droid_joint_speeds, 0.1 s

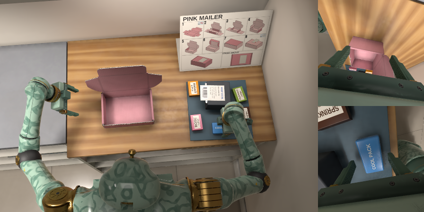R joints 10 51 0 114 108 -139 -16, 371 -411 892, -1 1 -100, -100 3 1, 81. L joints 50 37 -20 95 131 -140 -1, 498 249 1010, 1 -46 -89, 100 0 1, 100. Torso joints 342. Base. Camera 31 -75 2306, 31 -3 -95, -8 -100 1

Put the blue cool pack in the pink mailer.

[-0.05, -0.10, 0.03, -0.05, -0.16, 0.05, -0.12, 0.26, 0.00, 0.00, 0.00, 0.00, 0.00, 0.00, 0.00, 0.09, 0.000, 0.000, 0.000, 0.00]
